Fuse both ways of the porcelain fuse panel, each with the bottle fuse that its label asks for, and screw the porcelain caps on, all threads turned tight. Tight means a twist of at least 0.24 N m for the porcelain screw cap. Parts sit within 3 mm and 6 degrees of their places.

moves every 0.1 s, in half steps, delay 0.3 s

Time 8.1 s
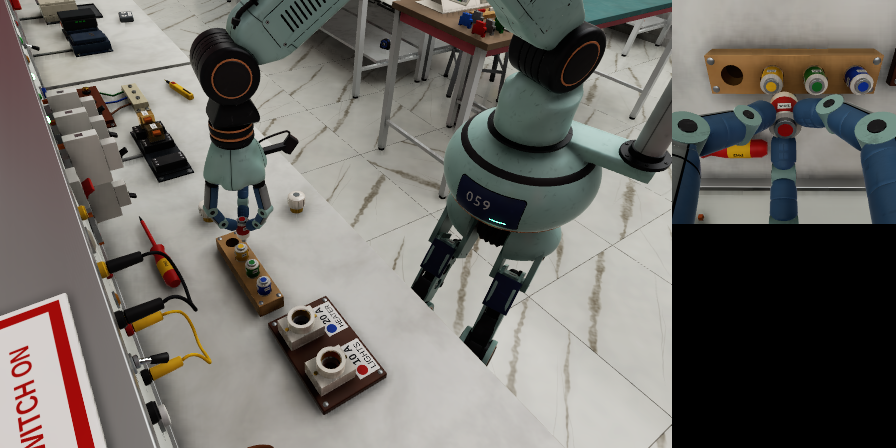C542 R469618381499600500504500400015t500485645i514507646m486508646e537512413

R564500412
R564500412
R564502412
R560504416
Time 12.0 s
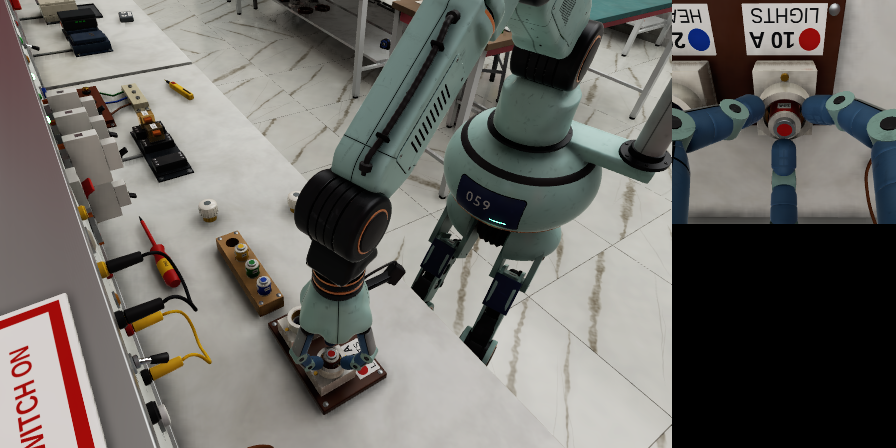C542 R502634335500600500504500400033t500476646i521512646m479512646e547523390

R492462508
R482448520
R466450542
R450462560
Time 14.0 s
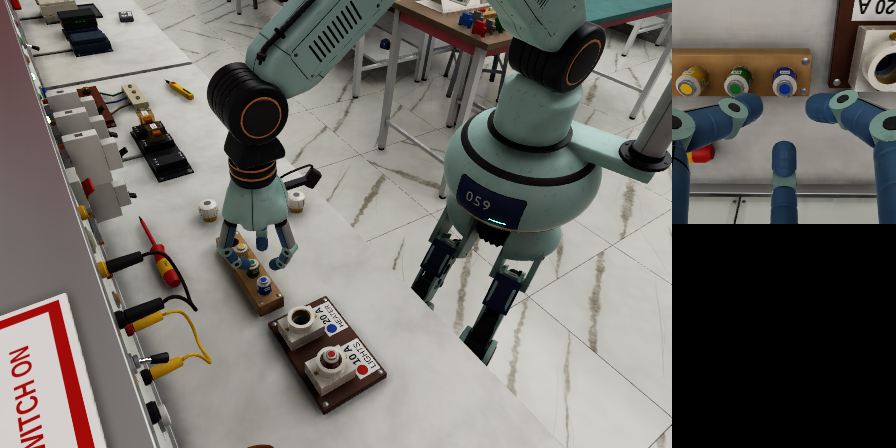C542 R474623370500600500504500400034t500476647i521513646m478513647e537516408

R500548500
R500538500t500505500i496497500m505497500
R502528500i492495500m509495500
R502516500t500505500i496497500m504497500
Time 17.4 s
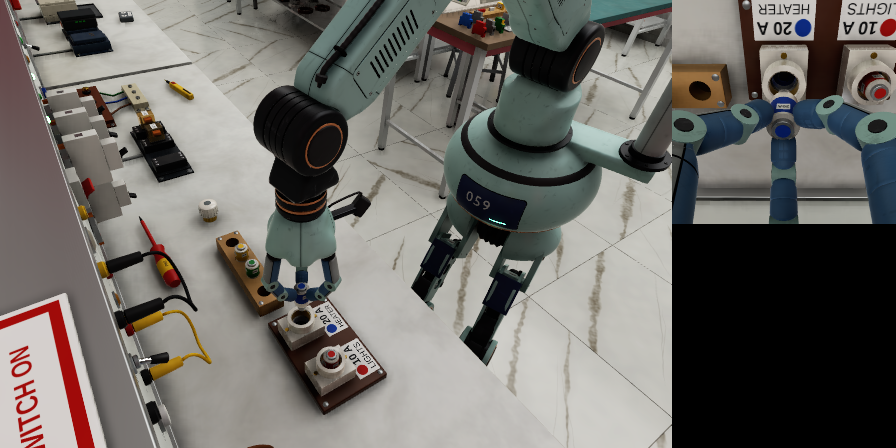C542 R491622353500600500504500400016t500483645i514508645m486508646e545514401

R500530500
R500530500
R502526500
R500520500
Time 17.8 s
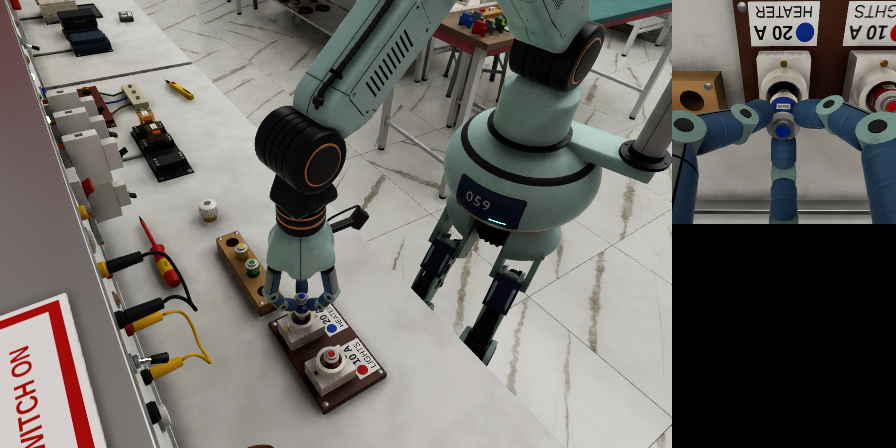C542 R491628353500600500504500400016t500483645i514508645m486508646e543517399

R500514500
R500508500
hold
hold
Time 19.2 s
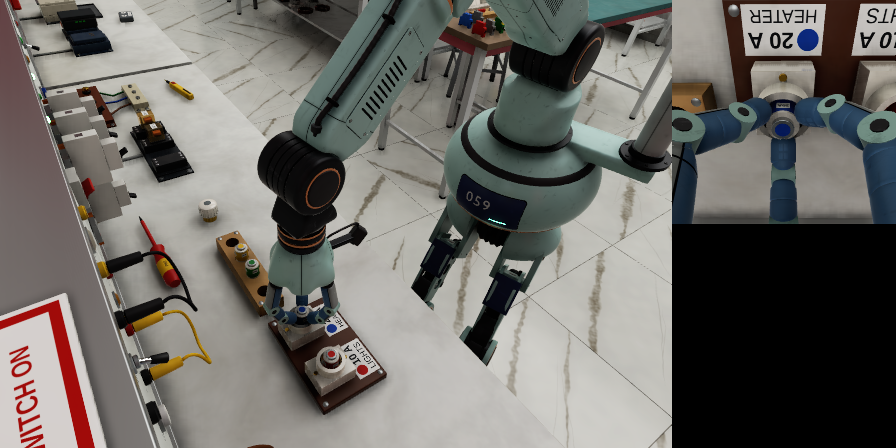C542 R491634353500600500504500400021t500481646i516509646m484509646e542519398

R500496500t500493500i507504500m491505500
R500484500t500491500i508505500m489506500
R500466506500498500500m491505500
R498446522500490500500i504503501m496502501
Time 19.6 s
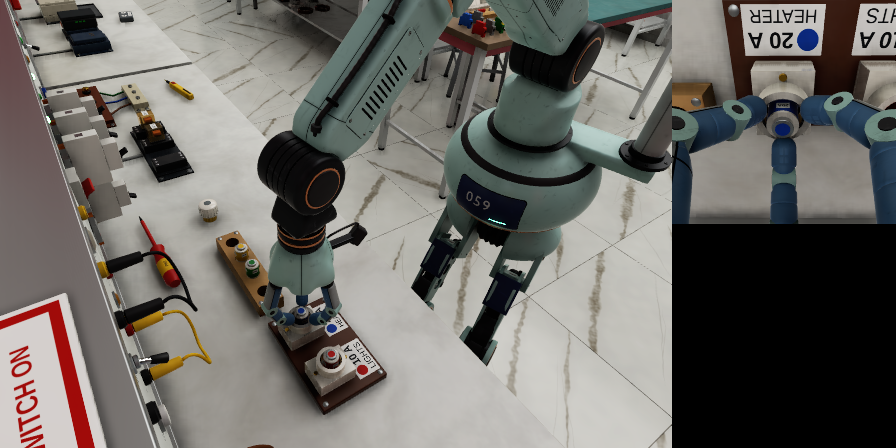C542 R491634353500600500504500400029t500477646i519511646m481511646e542519398

R494436542500482500500t500498501i502501501
R492446570500474500500
R492462592500466500500i501500500
R491480602500464500500
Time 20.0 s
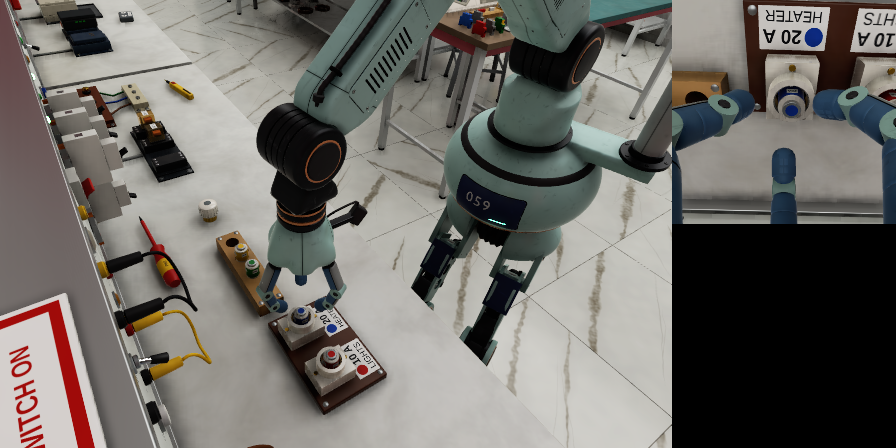C542 R490623358500600500511500401046t500469646i526516646m472516647e545512403

R491490604502464498500
R491496606502464498500
R491498604502464500500
R491498606502464500500
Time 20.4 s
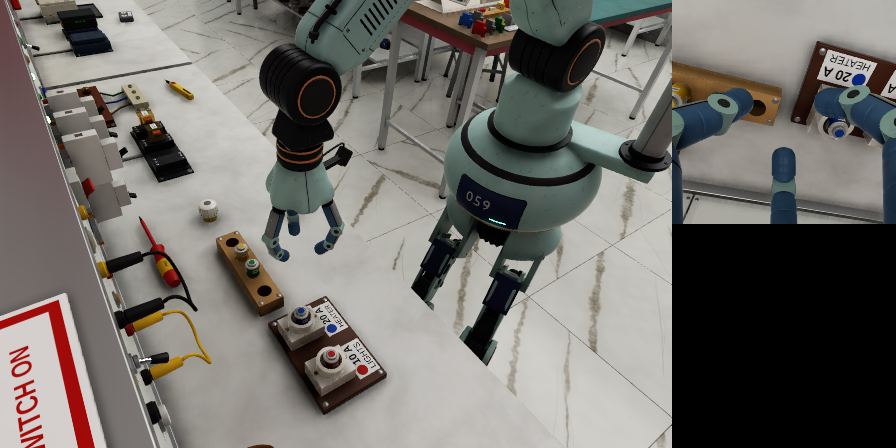C542 R489618379500600499537499407047t500468647i527516646m472516647e547502414

R491500606502464500500
R489506606500464500500
R491514604500464500500
R491524600502462500500
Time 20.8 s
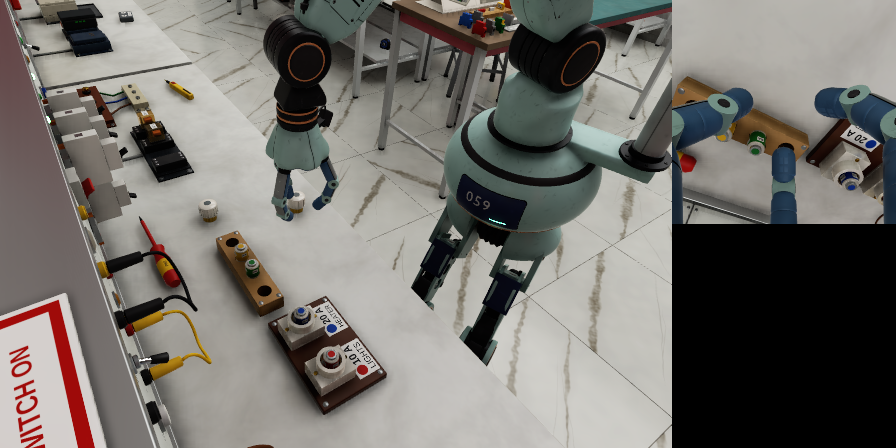C542 R487618402500600499560500420047t500468647i527516646m472516647e547498424

R492536590502462500500
R494548568502464500500
R496552544502468500500
R498542520502476500500
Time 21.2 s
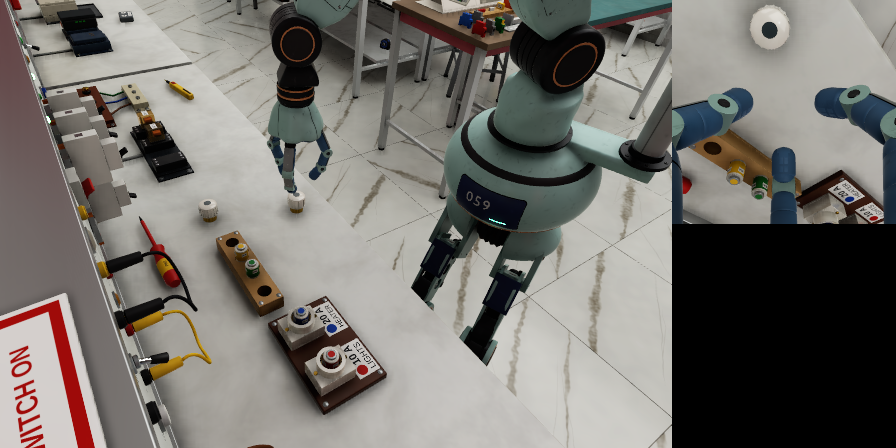C542 R485623424500600499580499440047t500468647i527516646m472516647e543498433

R500528508502484500500
R502512502500492500500
hold
R500500500
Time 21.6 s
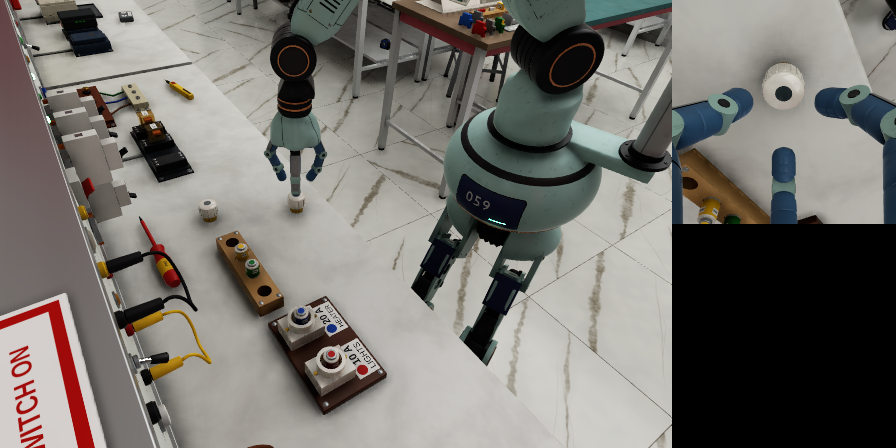C542 R484632430500600500590500456047t500468647i527516646m472516647e538502434

hold
R500502500
R498508502
R498516504
R498526506
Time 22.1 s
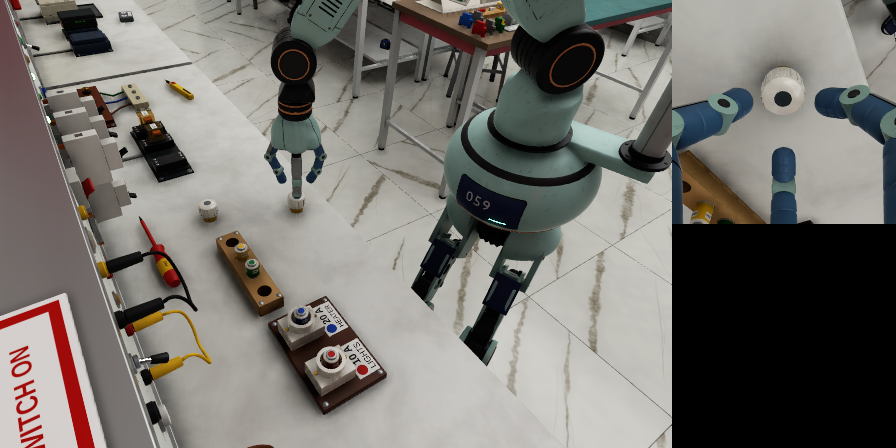C542 R484633430500600500590500457047t500468647i527516646m472516647e537502434

R498532504
R500532502
R502526500t500509500i493496500m508496500
R500516500t500504499i496498499m505497499
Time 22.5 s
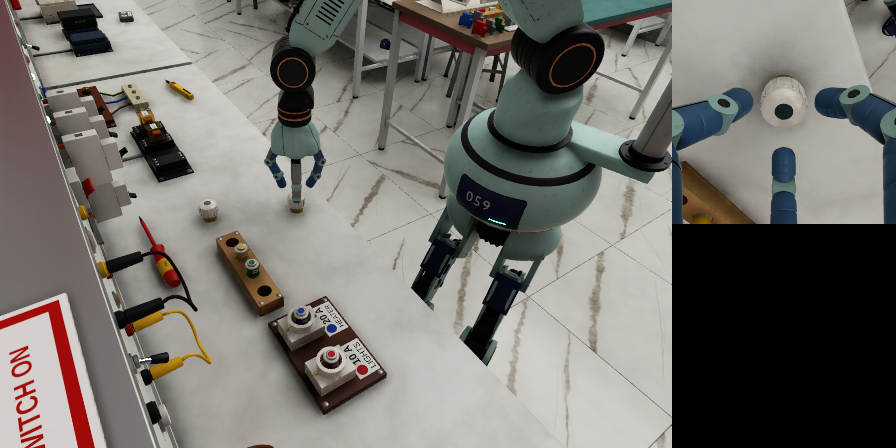C542 R484638431501600500590499457047t500468647i527516646m472516647e534506434

R500510500i499500500m502499499
Rt500506500i496498500m505497500
Rt500504500m504498500
R500500500t500504500i496498500
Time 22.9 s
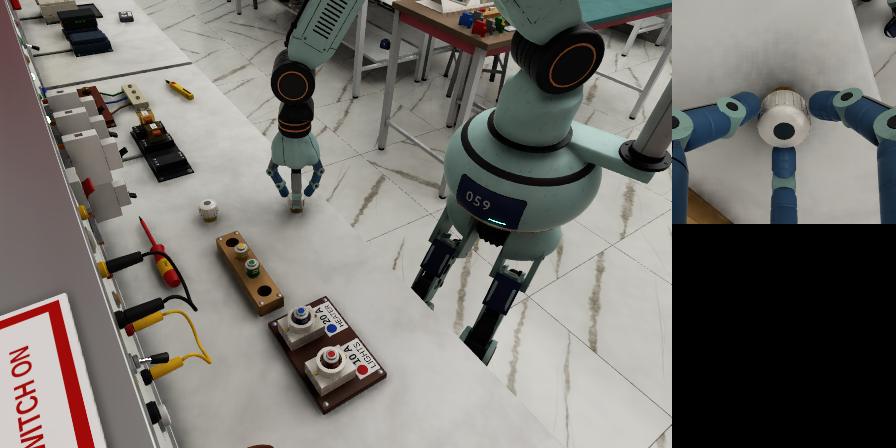C542 R484642431501600500590499457037t500473646i523513646m477513646e532508434

Rt500499500i496498500m500500499
Rt500507497i492495497m509495496
Rt500516493i482489491m520488490
R500498500t500519492i480489489m522487488
R500488500t500517493i480489489m521488489
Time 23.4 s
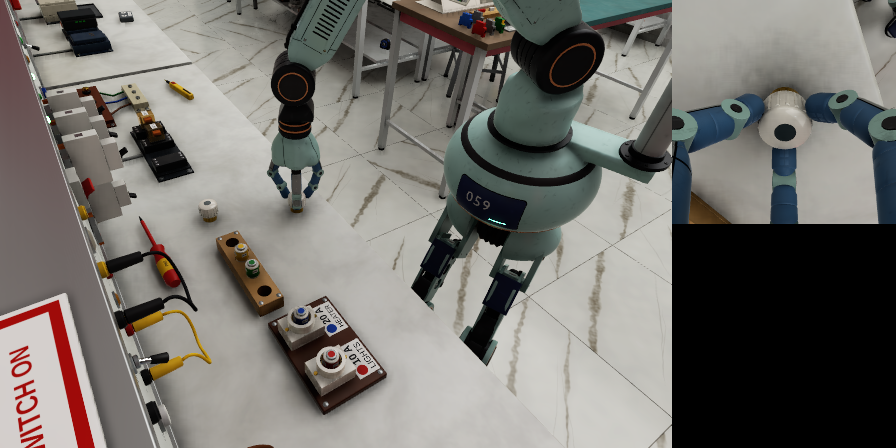C542 R484642431500600500590499457032t500476647i521512647m479512647e532508434

R500474498502498502500
R500456496502492502500
R502440490500486500500
R506428472500480498500
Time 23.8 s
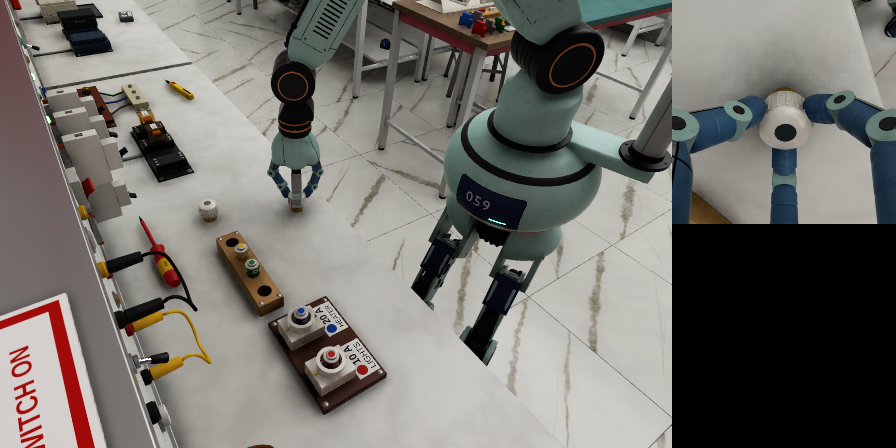C542 R484640431500600500590500457028t500479646i520511646m481512646e533506434

R510426450500474498500
R514438426500472500500t500518492i478487487m522486488
R518456408500472500500t500520490i475486484m525485485
R517474398500470498500t500517492i479488488m521487488
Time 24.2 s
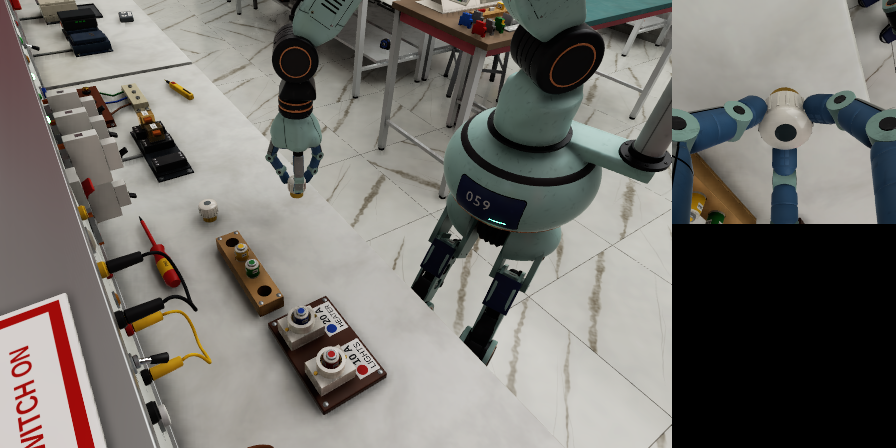C542 R485627427500600500595500469028t500479646i520511646m481512646e543498433

R519486396500472498500t500516492
R519496394498472500500t500519491i477487486m524486486
R521500394498472500500t500517492i479488488m521487488
R521500396498472500500t500519491i477487486m524486486
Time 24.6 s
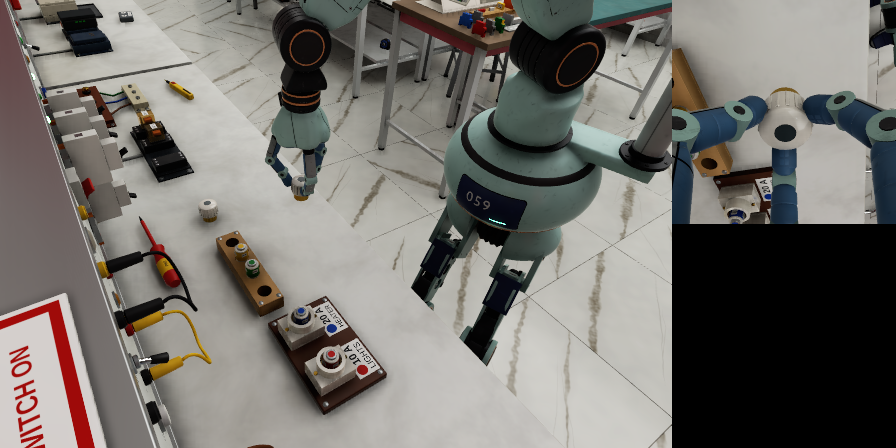C542 R489618406500600501600500490028t500479646i519511646m481511646e548497425

R519500396498472500500t500516493i481489489m520488489
R519500394498472500500t500518491i479487487m522487487
R521500392500472498500t500516492i480488488m521487488
R521502394500472498500t500517492i479487488m522487488
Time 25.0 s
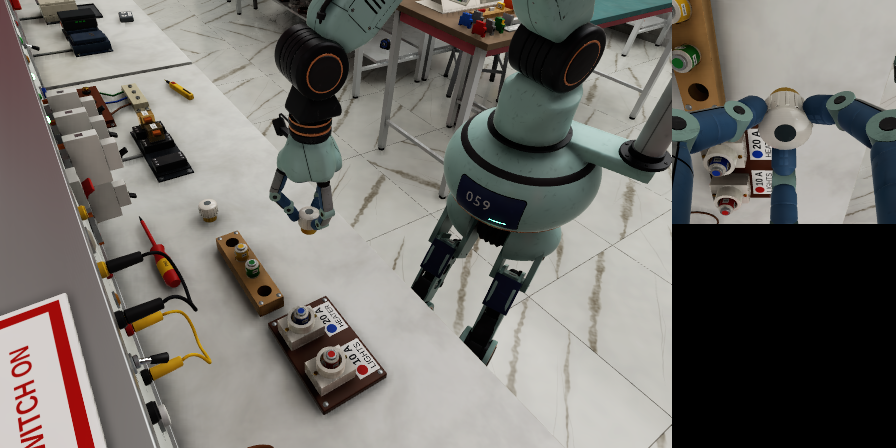C542 R493618383499600500599501512028t500479646i519511646m481511646e550500415

R519504396498472500500
R519506394498472500500t500516493i481489489m520488489
R519508398498472500500t500518491i478488487m522487487
R518514412498472500500t500520490i476486485m525485485
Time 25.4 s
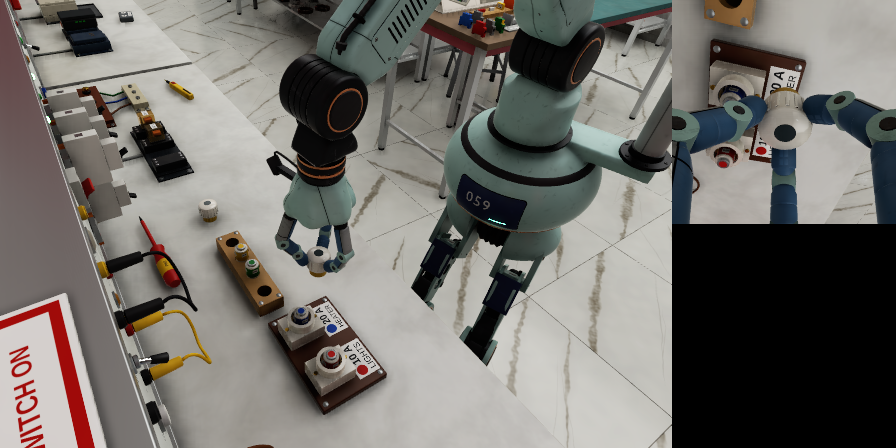C542 R497618360500600501595500533028t500479646i519511646m480511646e550506404

R514518432498474500500t500522489i473484483m528484483
R510520458498480500500m527484483
R504518480498488500500t500520490i476486485m525485485
R502510492t500516492i481489489m520488489
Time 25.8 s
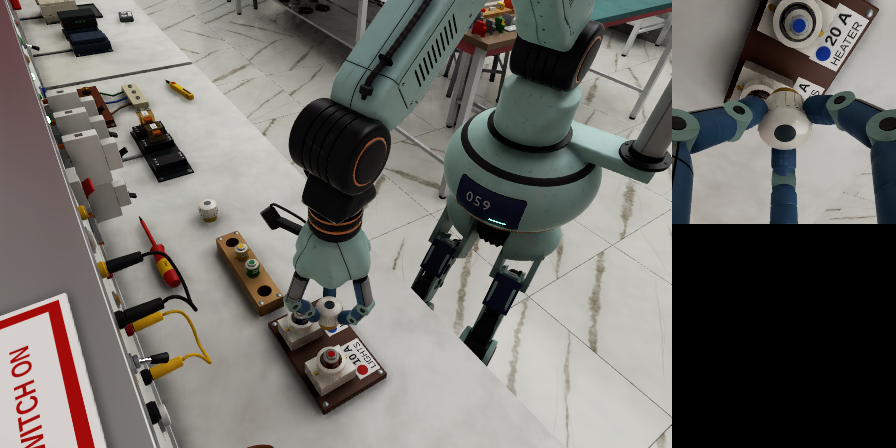C542 R501620340500600501586500552028t500479646i519511646m480511646e550515394

hold
Rt500516493
hold
hold
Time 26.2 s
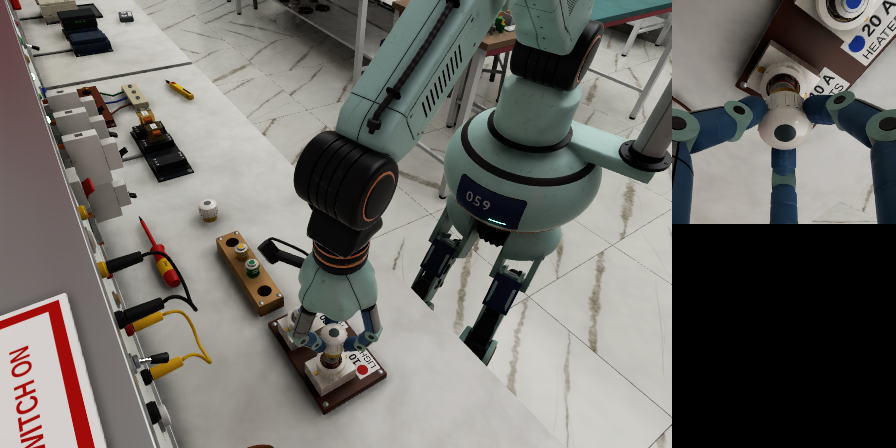C542 R502623335500600500581500558028t500479646i519511646m480511646e550517392

R498504500
R498506498
R498510498
R500512500
R500512502
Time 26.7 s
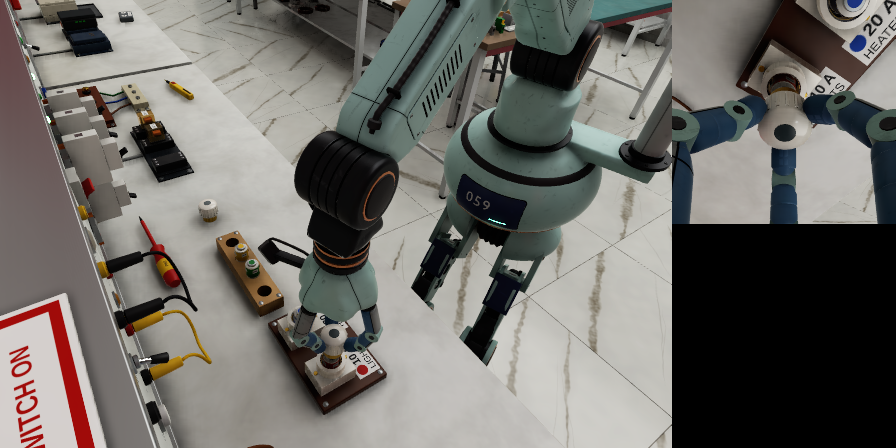C542 R502624335500600500581500558028t500479646i519511646m481511646e550518392

R500510500
R502510500
R502512500
R500512500
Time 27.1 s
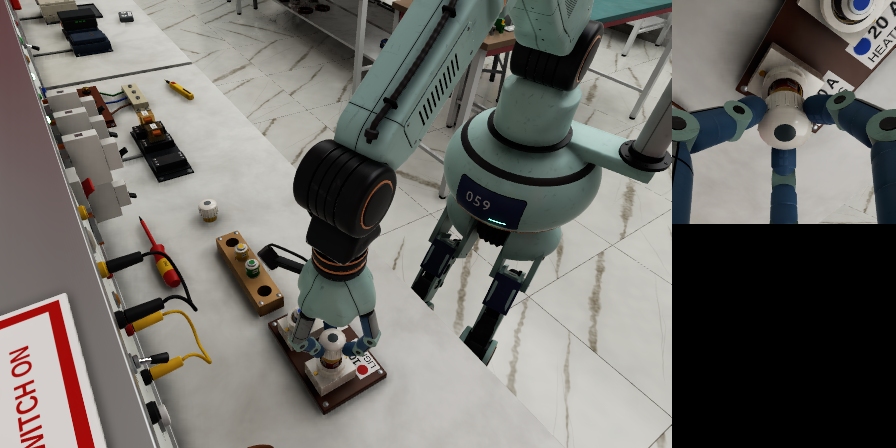C542 R502626335500600500581500558028t500479646i519511646m481511646e549519392

R500510500
R500506500
R500506500
R500506500t500517492i480488488
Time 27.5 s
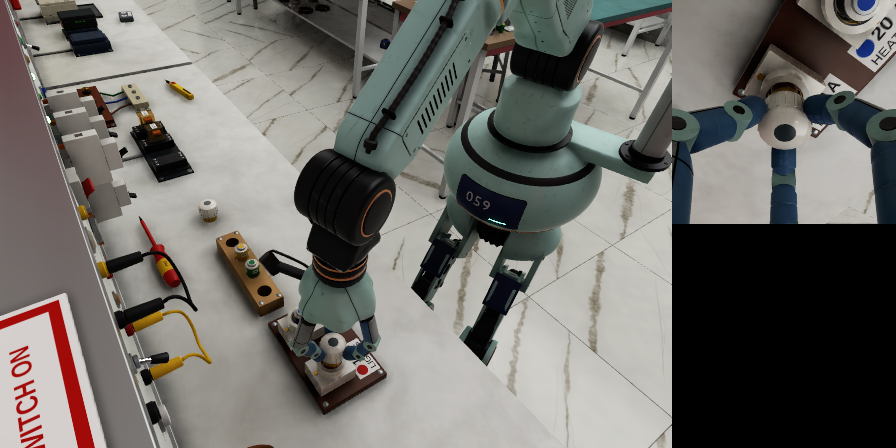C542 R502629335500600500581500558028t500479646i519511646m481511646e549520391

R500506500i479488488
R500508500t500519491i477486486m523487487
R502510500t500521489i474485484m526485485
Rt500523488i472484482m527484483
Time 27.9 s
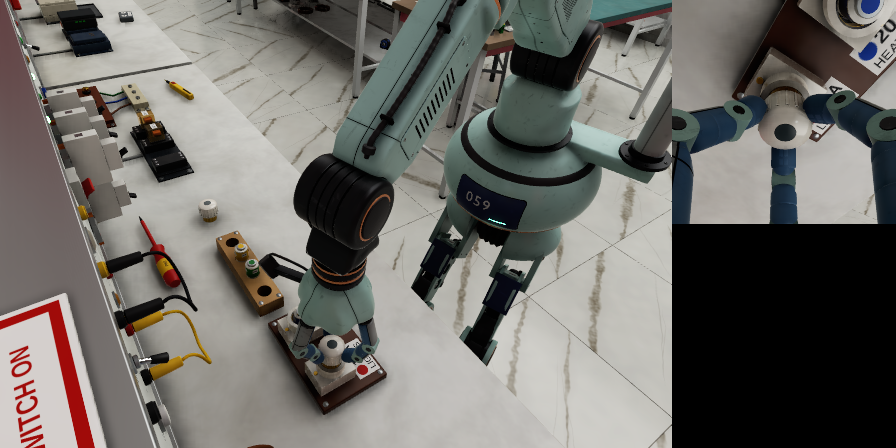C542 R502629335500600500581500558028t500479646i520511646m481511646e548520391

R500500500
Rm527485483
hold
hold
hold
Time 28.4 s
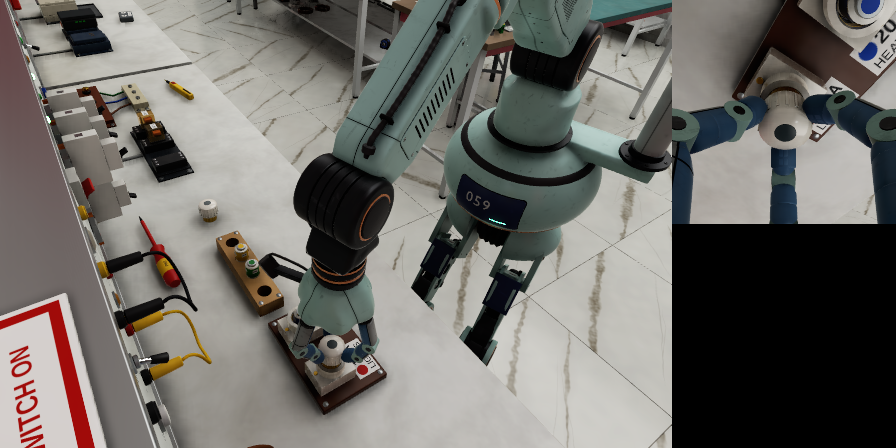C542 R502629335500600500581500558028t500479646i519511646m481511646e548520391

hold
R502502500500514500500t500518491i477487486m522487488
R502502500500534500500t500516493i480488489m519489490
R502502502500564500500t500517492i479488488m520488489
R502502502500590500500t500520490i476487485m523487487
R502502502500604500500t500522489i473486483m526485485
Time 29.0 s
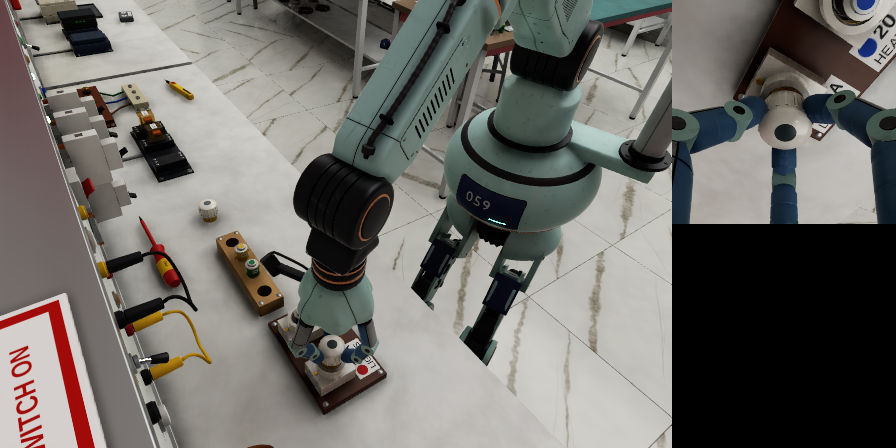C542 R502630335500600500588500548028t500479646i520511646m481511646e548520391

R502502502500606500500t500523488i472485482m527485484
R502502502502604500500
R504502502502604500500
R504502502500606500500
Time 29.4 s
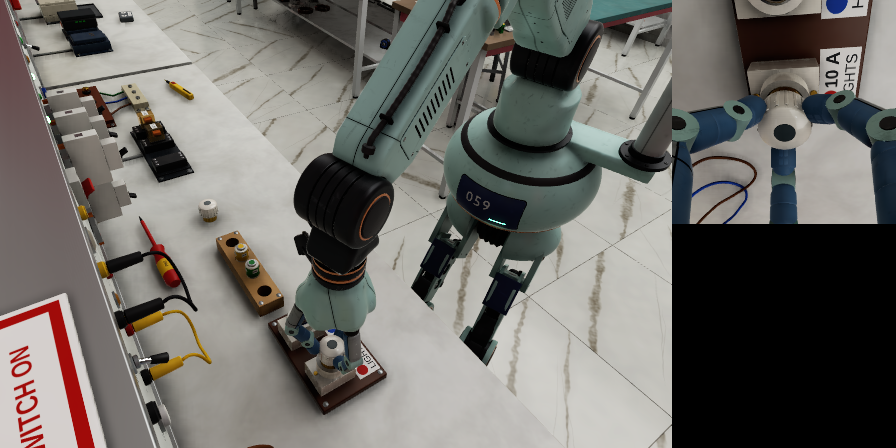C542 R502630335500600499598500478028t500479646i519511646m481511646e548520391

R504502502500604500500
R504502502500606500500
R504502502500606500500
R506502502500606500500
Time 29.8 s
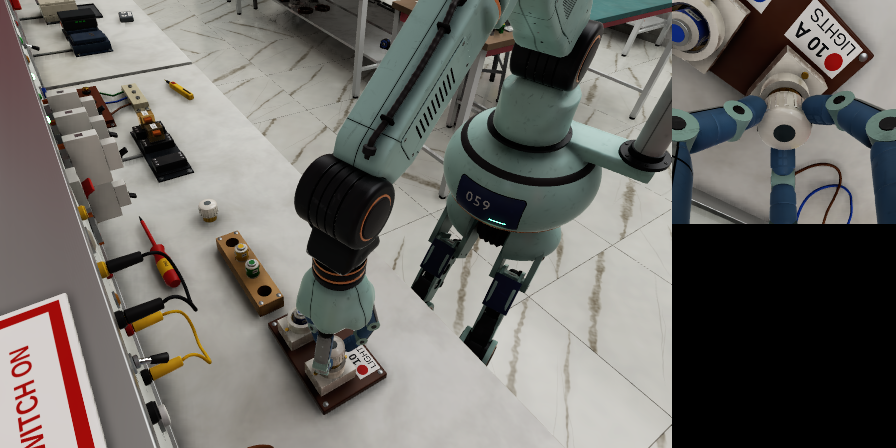C542 R502630335500600500554500416028t500479646i519511646m480511646e548520391

R506502500500606500500
R506502500500606500500
R506502500500606500500
R504502500500604498500
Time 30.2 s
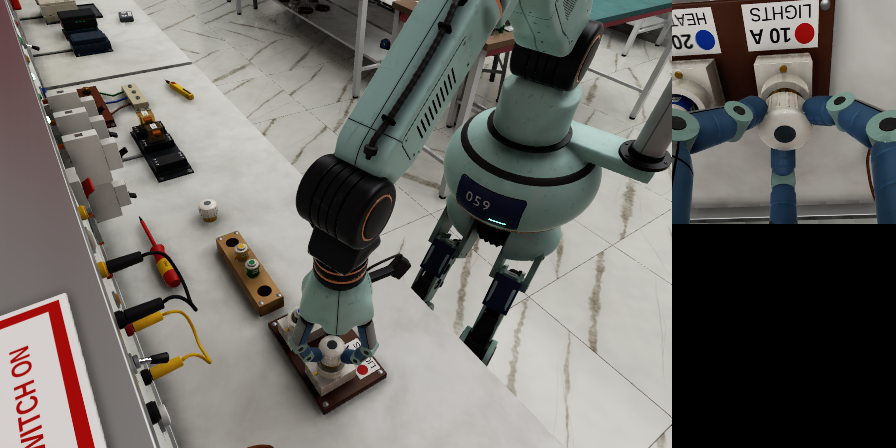C542 R502630335499600500478500402028t500479646i519512646m480511646e549520391

R504502498500604498500i474482482m529485482
R504502498500604500500
R504502498500604500500
R504502498498606500500
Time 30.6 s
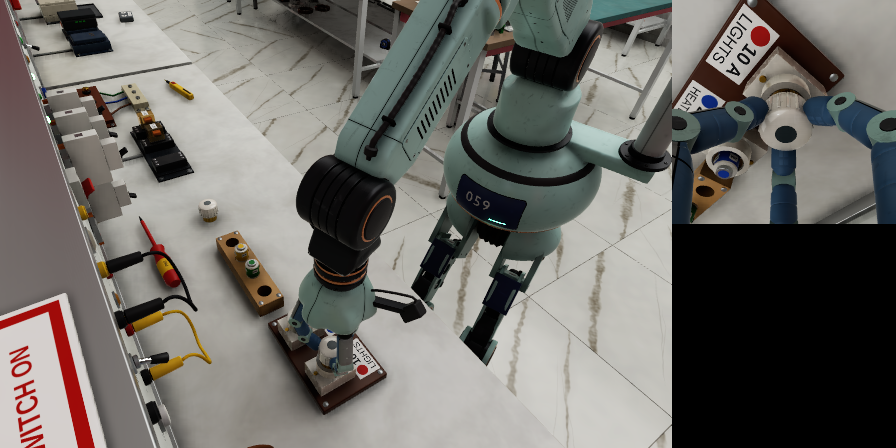C542 R502630335500600500416500446028t500480646i519512646m480511646e548520391

R504502498498606500500
R502502498500606500500
R502502496500606500500i472484482m527482483
R502502496500604500500
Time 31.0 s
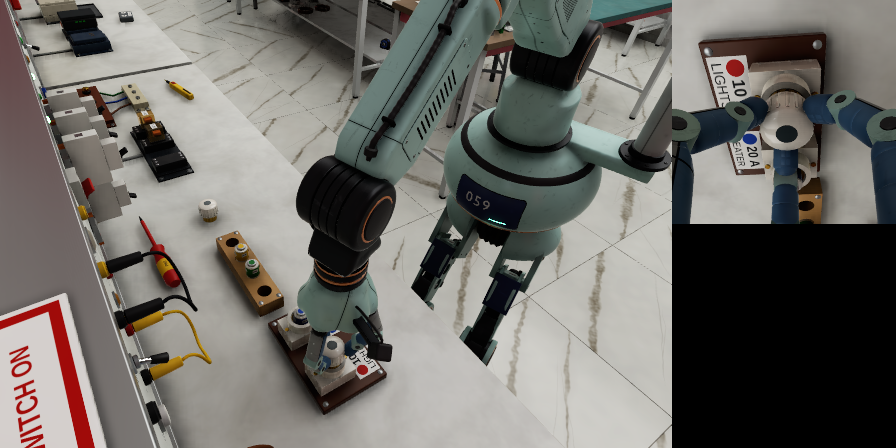C542 R502630335500600500402500521028t500480646i520511646m482513646e549520391

R500502498498604500500t500521489i471486482m525481483
R500502498498606502500
R500502498500606502500
R500502500500604500500
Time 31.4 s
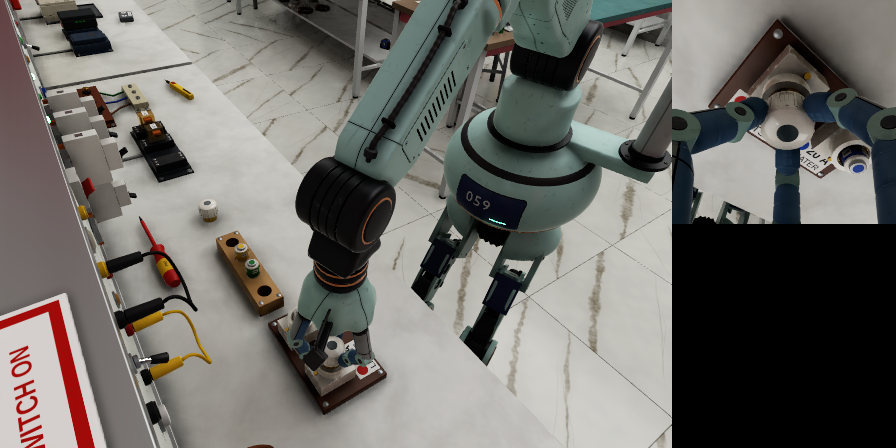C542 R502630335500600500446500584028t500480646i521510646m482513646e548521391

R500502500500600500500t500516492i477489487m520485488
R500502500500580500500t500506498i492496497m507495497
R500502500500556500500t500499500i501500500m499501500
R500502500500530500500t500497500i502502500m497502500
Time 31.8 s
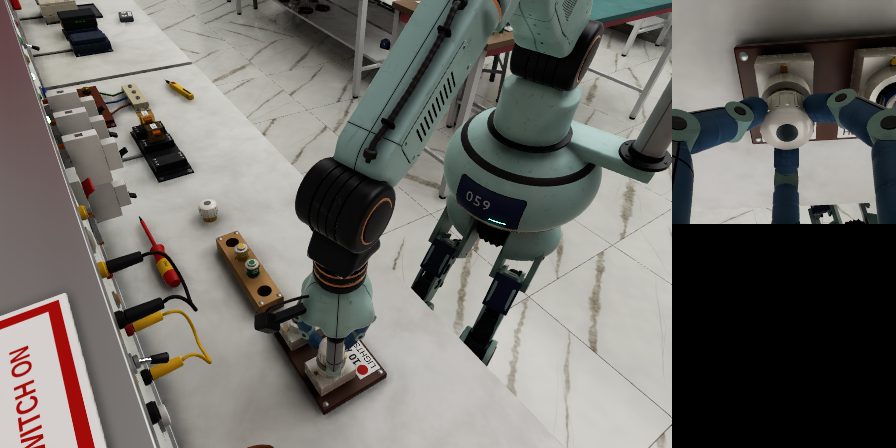C542 R502630335500600500520500598028t500480646i521511646m482512646e548521390

Rt500496500i503503500m496502500
Rt500493500i504504500m494502500
Ri504504500m495501500
R500500500500496500500i501502500
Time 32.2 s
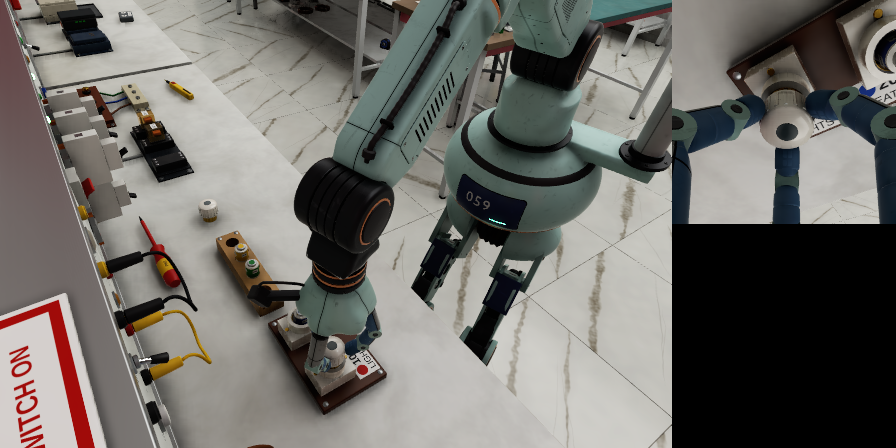C542 R502630335500600500545500589034t500476646i524512646m480514646e548521390

R500500500500480500500
R500500500500460500500
R500498502500430500500
R502498502500406500500
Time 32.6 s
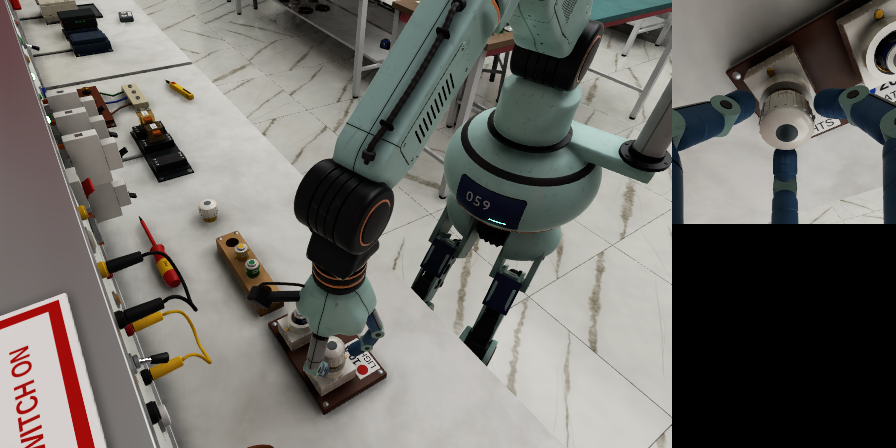C542 R502631335500600500539500592044t500470646i526515646m475515646e548521390

R500500500500398500500m500499501
R500502500500394500500
R500500502500394498500
R500500502500394498500
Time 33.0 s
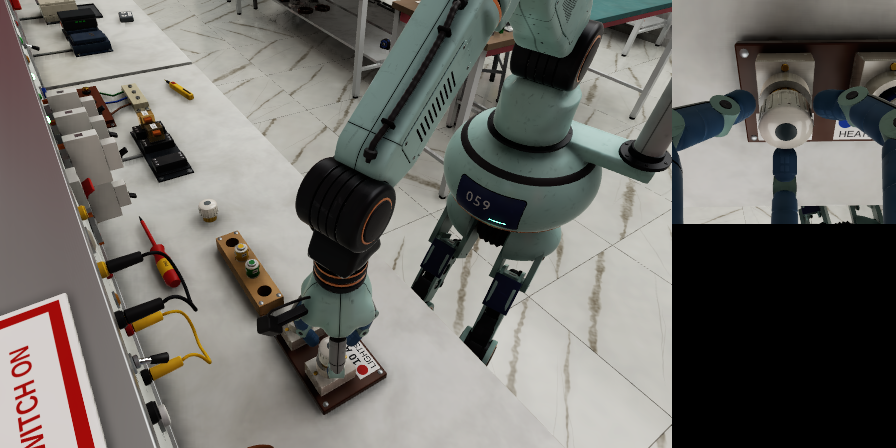C542 R502630335500600500477500597044t500470646i526515646m475515646e548521390

R500500500500394500500
R500500500500394500500
R500500500500394500500
R500500500502394498500
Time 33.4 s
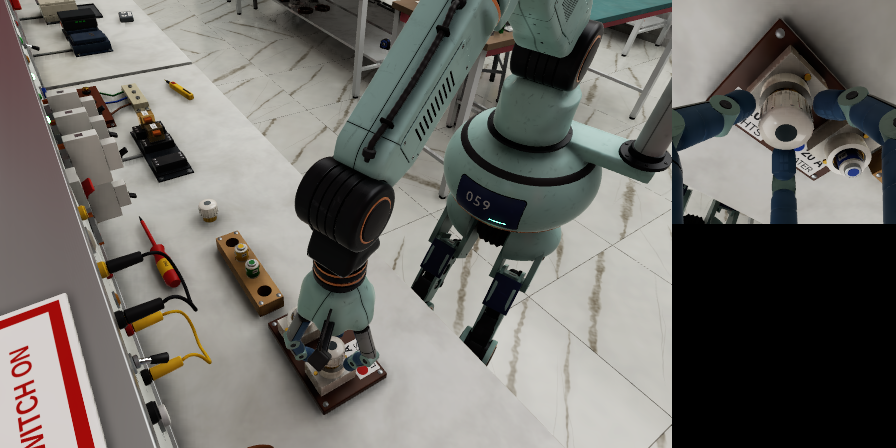C542 R502631335500600500414500551043t500470646i526515646m475514647e548521391

R500500500502394498500
R500500500500394500500
R500500500500394500500
R500500500500394498500
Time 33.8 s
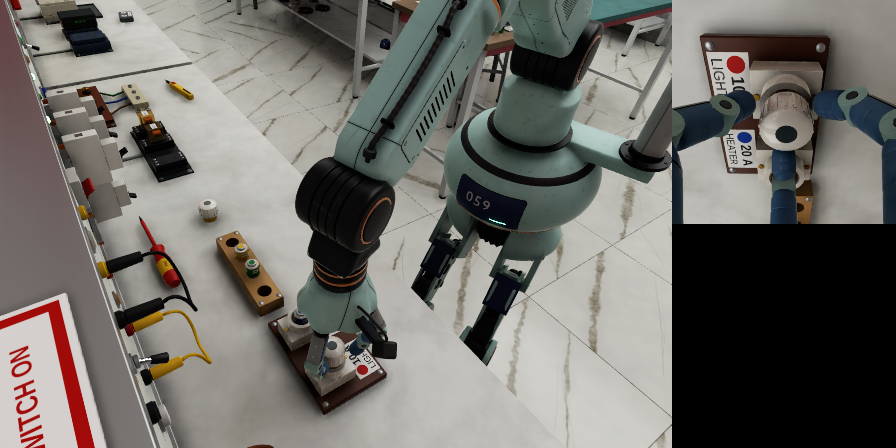C542 R502630335500600500404500474043t500470646i526515646m475514647e548521391

R500500500500394498500
R500500500500394500500
R500500500500394500500
R500500500502394500500
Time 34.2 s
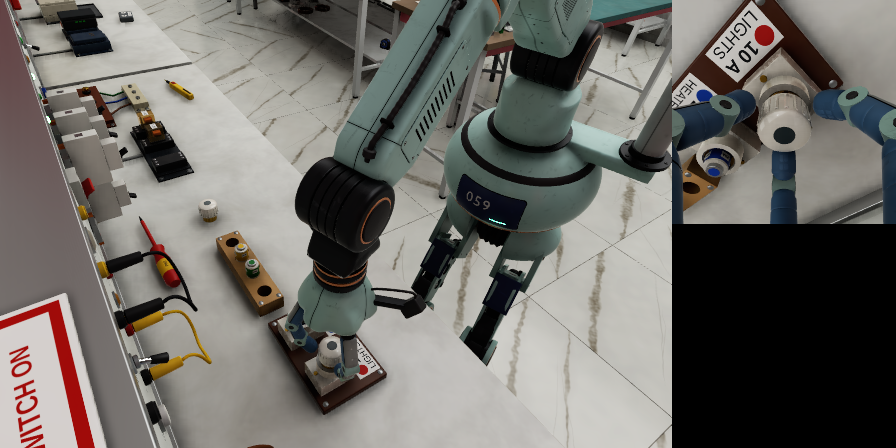C542 R502630335500600500452500413043t500470646i526515646m475514647e548521391

R500500500502396500500
R502500500500394500500
R500500500500394500500
R500500500500398500500t500505501i496497501m505497500
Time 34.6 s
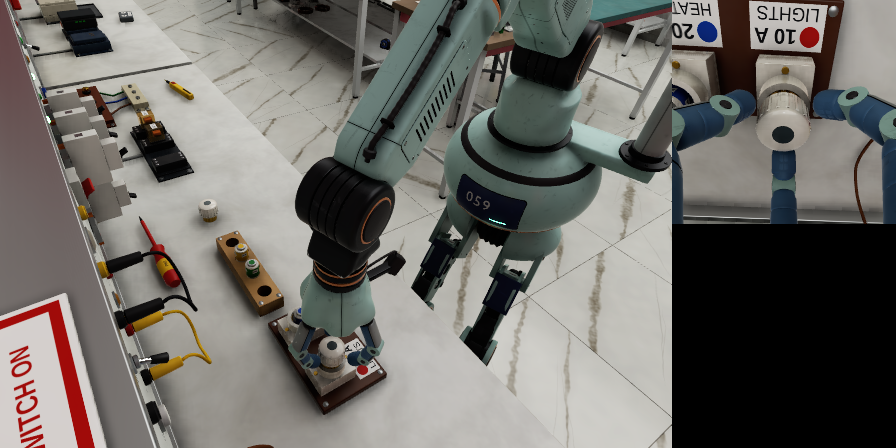C542 R502630335500600500529500404043t500470646i526515646m475514647e548521391

R500500500500414500500t500510501i491495501
R500500500500438500500t500507500i492495500m505497499
R500500500502466500500t500501500i495497500m505497500
Rt500506497i495497497m507496497
